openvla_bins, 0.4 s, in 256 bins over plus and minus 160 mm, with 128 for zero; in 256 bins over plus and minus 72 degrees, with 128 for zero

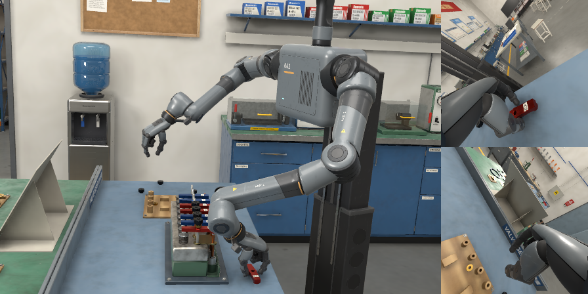R -264 21 2039, -13 91 38, -89 6 -45, 14, tips 17 26 123, 25 67 125, 6 44 75, -13 41 66. L 95 359 1536, -5 90 43, -90 15 -41, 16, tips 17 -24 124, 25 -69 125, 6 -44 75, -13 -40 66. Base. Camera 719, 5 -97 -23

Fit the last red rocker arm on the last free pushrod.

128 128 128 128 128 128 36 128 128 128 128 128 128 128 128 128 128 128 128 128 130 128 128 128 128 34 128 125 128 128 131 128 128 128 128 128 128 128 128 128 128
